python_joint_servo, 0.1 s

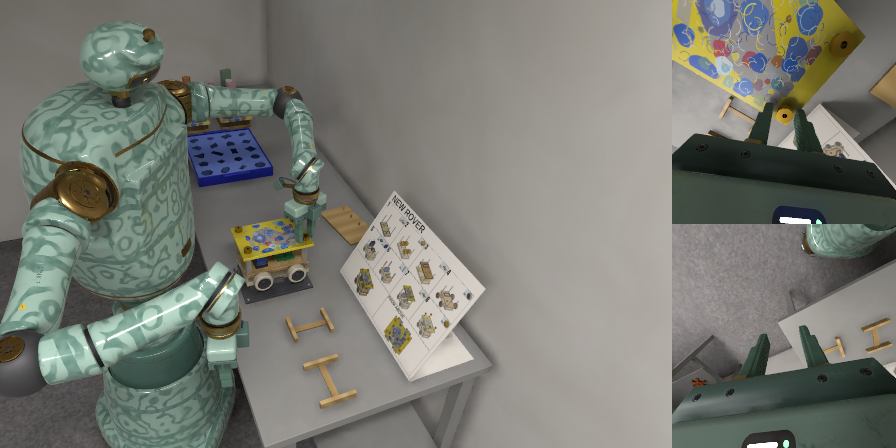R joints 47 75 -42 122 120 -118 66, 373 -368 222, 1 0 -100, -26 97 0, 42. L joints 90 33 -98 107 111 -96 67, 436 121 179, 1 -1 -100, 60 80 0, 30. Torso joints 367. Base. Camera 602 -929 1008, -6 80 -59, 99 12 6
right.servo_j([0.813, 1.307, -0.732, 2.130, 2.091, -2.054, 1.155])
right.gripper.move(0.042)
left.servo_j([1.579, 0.579, -1.717, 1.864, 1.944, -1.672, 1.165])
left.gripper.move(0.030)
torso.move(0.367)
base.move(0.000, 0.000, 0.000)

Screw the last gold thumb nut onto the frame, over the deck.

left.servo_j([1.621, 0.570, -1.770, 1.861, 1.953, -1.629, 1.623])
